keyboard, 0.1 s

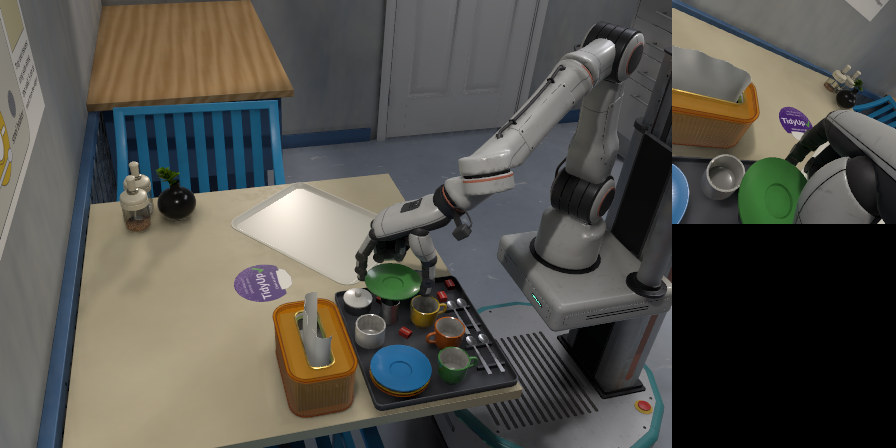R 133 795 962, -2 100 -1, -95 -1 32, 71, tips 21 4 177, 21 128 178, 9 63 89, -14 60 80, -31 59 73. Base. Camera 1655, 2 57 82, 100 -3 0

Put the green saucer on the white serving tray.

> a1 f1 w24 q2 x15
